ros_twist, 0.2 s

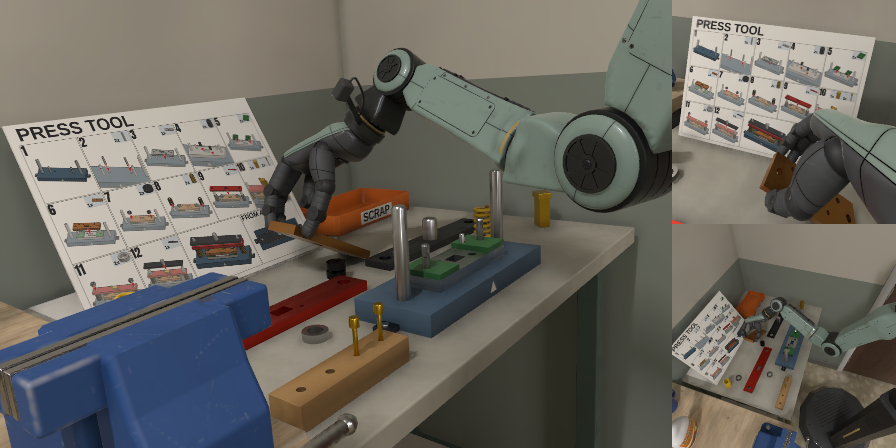R 516 447 88, -33 35 -88, 73 69 0, 52, tips 19 20 149, 30 91 150, 8 91 150, -13 52 67. Base. Camera -389 382 306, 97 0 -24, -2 -100 -8

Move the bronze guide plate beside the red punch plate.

twist: {linear: {x: -0.056, y: 0.053, z: -0.003}, angular: {x: 0.00, y: 0.00, z: 0.01}}
gripper: {position: 0.037}
thumb: {thumb_x: 0.000, thumb_y: 0.000, thumb_z: 0.000}
index: {index_x: 0.000, index_y: 0.000, index_z: 0.000}
middle: {middle_x: 0.000, middle_y: 0.000, middle_z: 0.000}
ring: {ring_x: 0.000, ring_y: 0.000, ring_z: 0.000}
cmd_vel: {linear: {x: 0.000, y: 0.000}, angular: {z: 0.00}}
